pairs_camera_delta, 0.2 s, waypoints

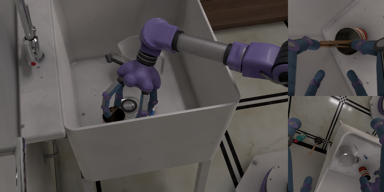R 97 -461 1429, -1 62 79, -19 77 -61, 195, tips 0 -110 179, 109 0 179, 0 109 179, -109 0 179. L -58 53 1333, -34 85 39, -43 -51 74, 94, tips 0 60 179, 60 -2 179, 0 -54 178, -55 0 178. Camera 1233, 1 -62 -79

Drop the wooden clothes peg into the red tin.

R: position x=+0 y=+0 z=+0 | L: position x=+0 y=+0 z=+0 grip=+1 thumb thumb_x=+0 thumb_y=+2 thumb_z=+0 index index_x=+1 index_y=+0 index_z=+0 middle middle_x=+0 middle_y=-1 middle_z=+0 ring ring_x=-1 ring_y=+0 ring_z=+0
